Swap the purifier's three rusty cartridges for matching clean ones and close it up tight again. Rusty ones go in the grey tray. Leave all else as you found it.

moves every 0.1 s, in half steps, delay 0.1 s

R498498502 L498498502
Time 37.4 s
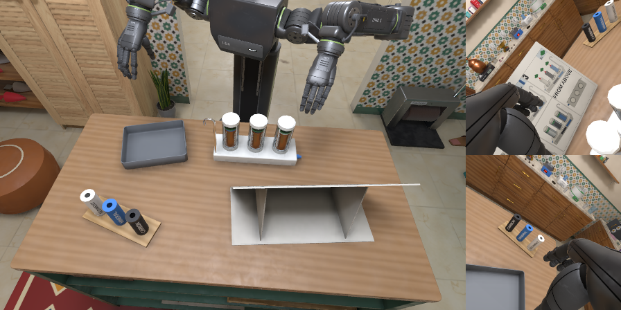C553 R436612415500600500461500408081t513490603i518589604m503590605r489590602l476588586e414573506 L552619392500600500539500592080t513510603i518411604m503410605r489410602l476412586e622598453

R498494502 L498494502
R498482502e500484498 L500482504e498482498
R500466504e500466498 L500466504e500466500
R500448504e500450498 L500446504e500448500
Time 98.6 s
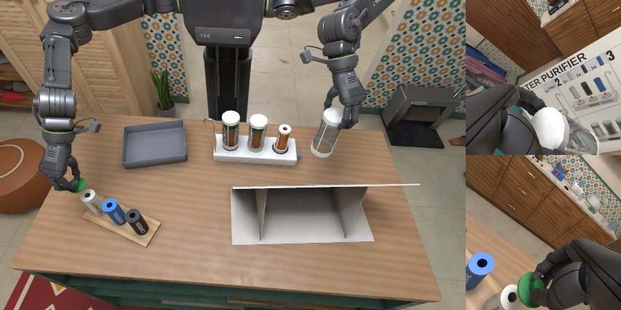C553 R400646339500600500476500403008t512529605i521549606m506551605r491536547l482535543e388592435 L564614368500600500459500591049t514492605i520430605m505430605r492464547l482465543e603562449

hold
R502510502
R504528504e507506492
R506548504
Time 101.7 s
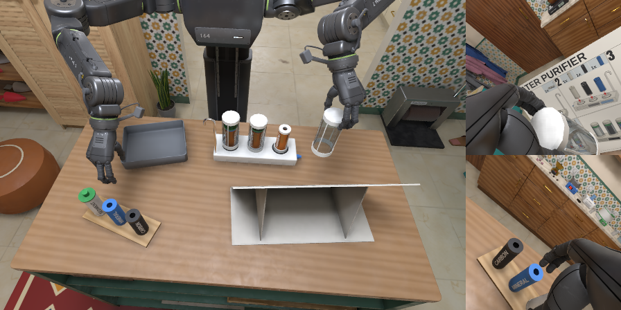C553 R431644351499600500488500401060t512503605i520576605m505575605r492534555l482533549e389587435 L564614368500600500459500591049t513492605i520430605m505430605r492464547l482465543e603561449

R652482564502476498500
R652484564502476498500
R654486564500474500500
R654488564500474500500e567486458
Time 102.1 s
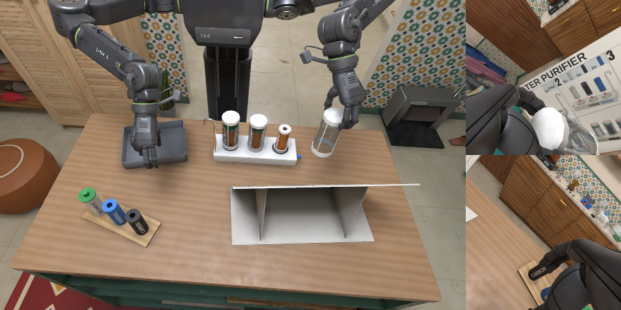C553 R456641361500600500501500400060t512503605i520576605m505575605r492534555l482533550e396585430 L564615368500600500459500591049t513492605i520430605m505430605r492464547l482465543e603562449

R652490564500472500500e575486457
R650492565502474498500e585488456
R650494565502474498500e592492458
R650496565502474498500e600498460
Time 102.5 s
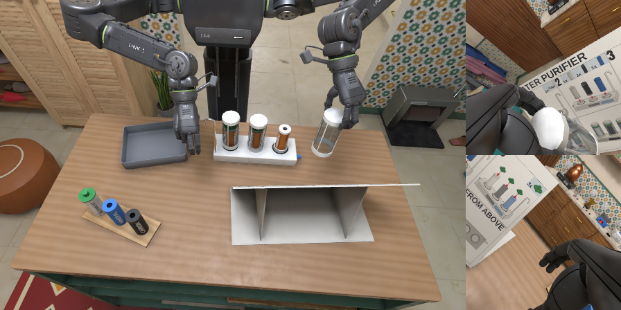C553 R481640371499600500517500401060t512503605i520576605m505575605r492534555l482533550e409582423 L564615368500600500459500591049t513492605i520430605m505430605r492464547l482465543e603562449

R650496565500474498500e604496465
R650498565500476498500
R650500565500476498500
R650504565500478498500
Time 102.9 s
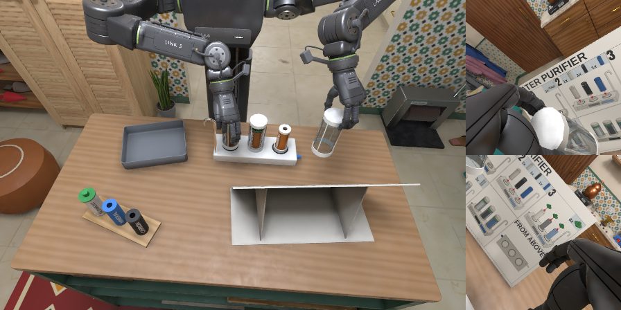C553 R506639382499600500530501405060t512503605i520576605m505575605r492534555l482533550e428582417 L564615368500600500459500591049t513492605i520430605m505430605r492464547l482465543e603562449

R648506563500480498500
R644512561500484498500e624536494
R634518558500486498500e620540502
R605526545498490500500e595544506
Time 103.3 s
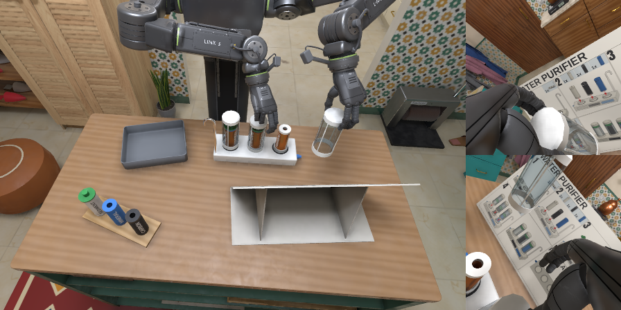C553 R531641392499600501541501409060t512503605i520576605m505575605r492534555l482533550e448586416 L564615368500600500459500591049t513492605i520430605m505430605r492464547l482465543e603561449

R572530533498492498500e571540508
R537522520e536534504
R515512509
hold
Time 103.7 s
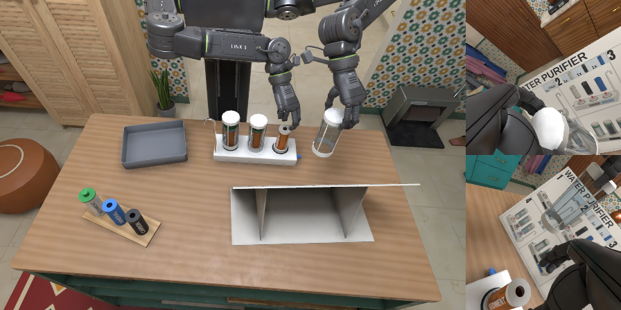C553 R543645397499600500544501410060t512503605i520576605m505575605r492534555l482533550e457591417 L564615368500600500459500591049t513492605i520430605m505430605r492464547l482465543e603561449

hold
R498500502500500500500
hold
R498506502t500504500i500496500m500495500
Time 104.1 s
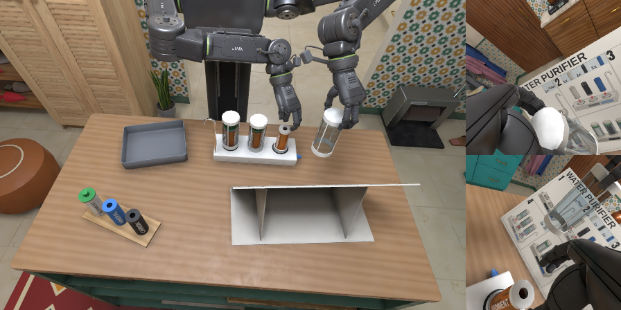C553 R543646397500600500544500410060t512503605i520576605m505575605r492534555l482533550e457592417 L564615368500600500459500591049t513492605i520430605m505430605r492464547l482465543e603561449

R496520502
R496540502t500504500i500496500m500495500e500546500 Le498500498
R496562502t500504500i500495500m500495500e498566500
R498568502t500504500m500495500e502584504
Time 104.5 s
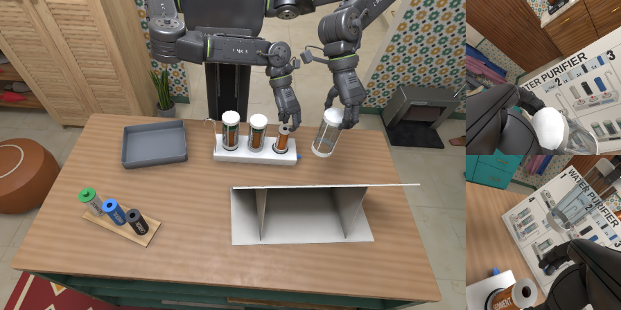C553 R543650397500600500545501410052t513507605i520572605m505570605r492534555l482533550e457597417 L564615368500600500459500591049t513492605i520430605m505430605r492464547l482465543e603561449

R498566502t500504500i500495500m500495500e502574506
R498548504t500504500i500495500m500495500
R496528504t500504500i500495500m500495500
Rt500504500i500495500m500495500
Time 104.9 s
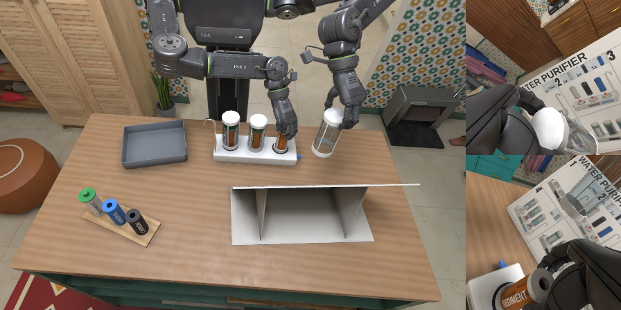C553 R543660397500600500544501410041t513511605i520566605m505564605r492534555l482533550e457607417 L564615368500600500459500591049t513492605i520430605m505430605r492464547l482465543e603561449

R498502502t500504500i500495500m500494500
R498498502500498500500t500504500i500495500m500494500
Rt500499500i500494500m500500499
R498498502t500507499i500497500m500497499
